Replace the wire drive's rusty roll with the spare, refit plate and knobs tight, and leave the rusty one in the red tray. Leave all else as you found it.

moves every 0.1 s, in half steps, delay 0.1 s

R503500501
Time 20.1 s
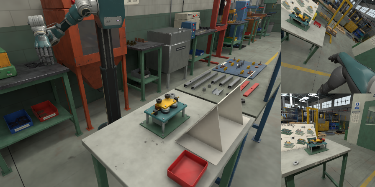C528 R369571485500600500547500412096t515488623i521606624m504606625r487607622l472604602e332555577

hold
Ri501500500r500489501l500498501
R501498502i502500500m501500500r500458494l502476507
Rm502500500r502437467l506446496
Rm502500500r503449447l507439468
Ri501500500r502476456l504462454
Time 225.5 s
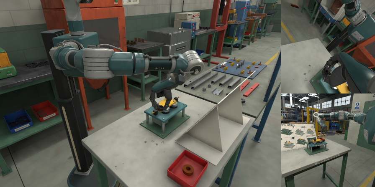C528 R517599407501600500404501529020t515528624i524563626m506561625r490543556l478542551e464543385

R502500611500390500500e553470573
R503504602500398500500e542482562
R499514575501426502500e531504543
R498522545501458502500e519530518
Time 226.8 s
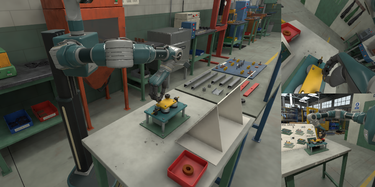C528 R518606435500600500423500437020t515528624i524563626m506561625r490543556l478542551e477542400

R500500504
R498502505499500503500
R498504505t502515495i499489496m500495498
R499506503t502513497i499490497m501496499
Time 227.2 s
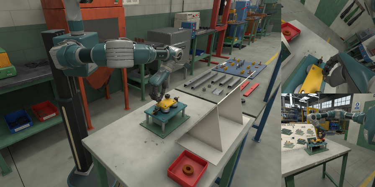C528 R518606435499600500423499437020t514528624i524563626m506561625r490543556l478542551e478542401

R499506503
R498506501
R499506503
R499506503
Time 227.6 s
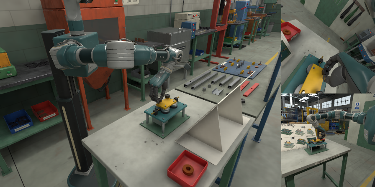C528 R518607435499600500423499437020t514527625i524563626m507562626r490543556l478542551e478543401

R499498503t503516496i498489497m499495498
hold
hold
hold
Ri497489496
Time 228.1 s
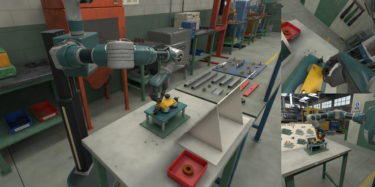C528 R518607435499600500423499437020t514528625i525563626m506562625r490543556l478542551e478543401

hold
R497500503500506500500
R497500503501524497500e500496500
R497500503501548497500
R497498503499580498500t503517495i498488496m500495498
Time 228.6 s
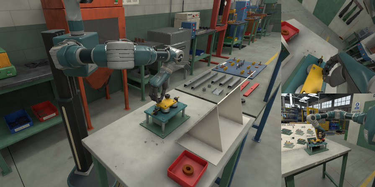C528 R518607435500600500419500442020t515527625i523563626m506561625r490543556l478542551e478543401

R499500503500604500500e492518482
R499500503501616502500
R499498503500618500500t503518495m500495498e471514456
R499498503498618501500t504519495m500494498
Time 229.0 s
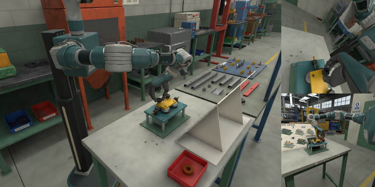C528 R519607435501600500400501505020t515527625i523563626m506561625r490543556l478542551e476546397

R499498503498618501500e448506438
R499498503500618500500
R499498503500618500500e427496432
R498498501500618500500
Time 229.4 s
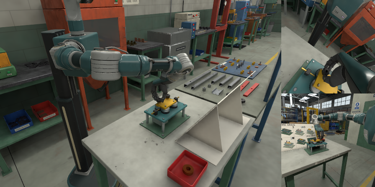C528 R519608435500600499436501577020t515527625i523563626m506561625r490543556l478542551e465547385

R498498501500616500500e416484441
R496498502499614498500
R496498502499610498500e426468463
R497498503500594500500
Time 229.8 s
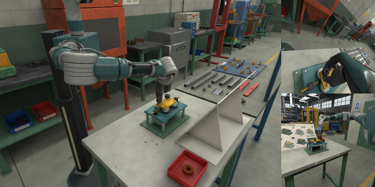C528 R519608435499600499514501599020t515528625i523563626m506561625r490543556l478542551e449544373

R497498503500580500500
R495500504499572498500e477448502
R495500504497568499500
R494500505498562501500e494468507
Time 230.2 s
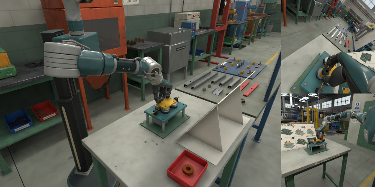C528 R519608434500600501569500573020t515528625i523563626m506561626r490543556l478542551e440535370

R494500505498560501500e497504499
R494500505498562501500e500530491
R494500505496574500500e512546492
R494500505496586500500e530538504
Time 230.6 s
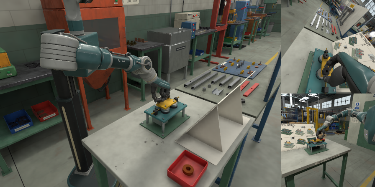C528 R519608434499600501593500536020t514528625i523563626m506562626r490543556l478542551e440533371

R494500505497598499500e552514522
R495500504496608502500e578492546
R495502504496614502500i498486496m500493497
R495502504496616502500e593492570
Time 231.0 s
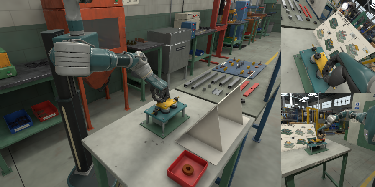C528 R519607434500600501595500470020t514528625i523564626m506562626r490543556l478542551e449537375

R495500504496618502500
R495500504496618502500e580506574
R495502504497618503500e566494573
R495502504497618503500e555472578
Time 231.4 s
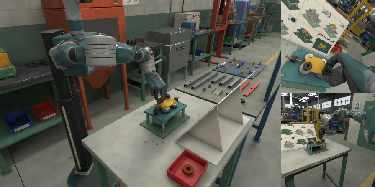C528 R519608434501600501542501409020t515528625i524563626m506562625r490543556l478542551e467537388

R496500506497604503500e542462573
R498500505496582502500e529476553
R497500503498564501500e518490534
R497502503499556503500e514480535
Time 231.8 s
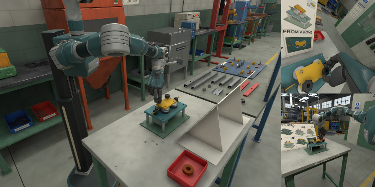C528 R518608435501600500471501404019t515528625i524563626m506561625r490543556l478542551e475531402

R496502506500556504500e511432572
R495502504499560503500e509400612
R499500503498560501500e505418612
R501498502500538500500m500496498e504462566
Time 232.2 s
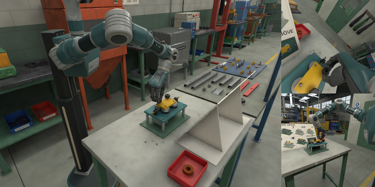C528 R518608435500600500435500424019t516528625i524563626m506560625r490543556l478542551e477518415

R500500500502514499500
R498500501
hold
hold
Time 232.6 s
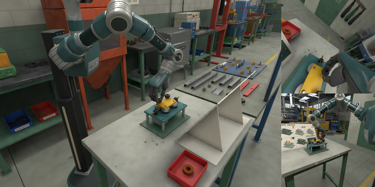C528 R518608435501600501423501437020t515528625i524563626m506561625r490543556l478542551e477513424

R499496503
R497494503
R496492502
R496490502
hold
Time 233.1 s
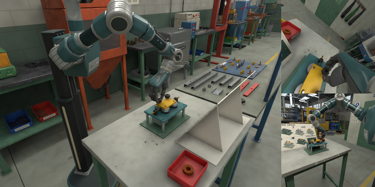C528 R518607435500600501423501436020t516528625i524563626m506561625r490543556l478542551e477513424

hold
Rt502518494
R499492503t501509498i499494498m500498499
R501492502497498499500t500499500i500501500m500501500
R501494502497494499500e502508495
R501494502500484500500t500498500i500501500m500502500e501512484
R498500501501448502500t500498500i500501500e496520458
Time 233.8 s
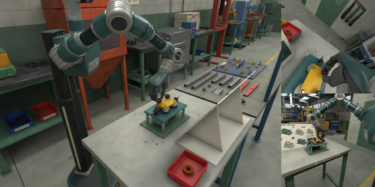C528 R519606435501600500424500435023t515526625i524565626m506563626r490543556l478542551e477513423

R498502501502410499500t500497500i500503500m500503500e489522437
R499504503501388497500t500493499i500509499m500509499r500499502l500499501e481520430
R497500503501382497500t500496500i500507499m500508500r500498506l501498505e472522425
R498500505499382498500i500504499r500498504l500498504e466532415
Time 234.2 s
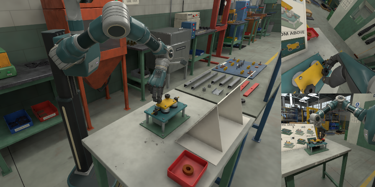C528 R519607435500600501468501405030t515523625i524569626m506567625r490543556l478542551e474516412

R499500503501382497500r500499507l501498504e455530411
R501500502501384497500t500501500r500499505l500499504
R499500503501382497500r500499505e434528407
R498500505501382497500l500500503
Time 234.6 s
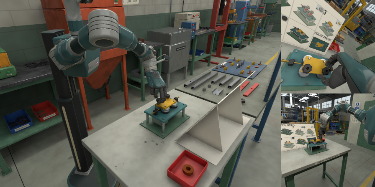C528 R519607435500600500549500413037t515520625i524573625m506572625r490541564l479539556e465521395

R497502503501384497500e411554400
R498500501501388497500
R500500500502392499500
R501500502502404499500
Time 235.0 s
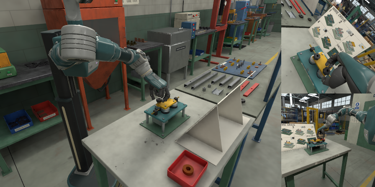C528 R518607435500600500597500476037t515521625i524573625m506572625r490540566l478539559e449530377

R502500504502420499500e459504477
R501500502502430499500
R501498502501434497500
R500498500501436497500e488538483
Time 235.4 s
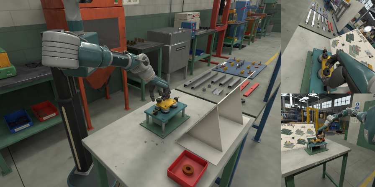C528 R518607435499600499593501536037t515521625i524573625m506572625r490540566l478539559e440531372

R500498500501436497500e494562481
R499502498502434499500e505574487
R500500500499426498500e515578493
R499500503499414498500e530580504
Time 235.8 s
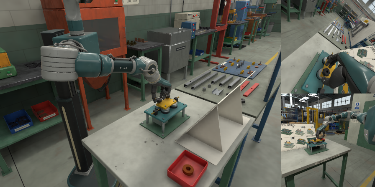C528 R519607435500600500568500573037t515521625i524573625m506572625r490540566l478539559e439541369

R497500503500404500500
R499500503502394499500
R500500504501386497500
R500502504501382497500e587512557
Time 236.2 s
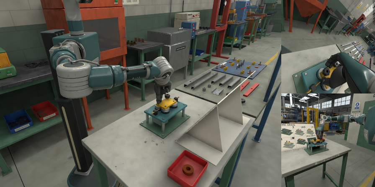C528 R519607435500600500509500600037t515521625i524573625m506572625r490540566l478539559e448553372

R499500503499380498500
R499500503499380498500
R496502502497382499500
R498500501497382499500
